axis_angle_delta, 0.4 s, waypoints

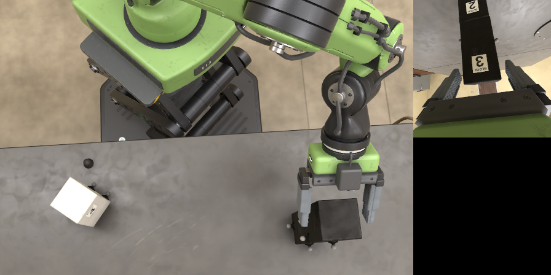R 478 -88 235, 51 -53 -67, 72 70 -1, 94. Camera 368 -266 1037, -16 16 -97, 75 66 -1

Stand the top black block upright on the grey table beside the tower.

position: 1.6 -1.6 -2.4; rotation: 0.65 -0.04 0.76 0.2; gripper: 4.8
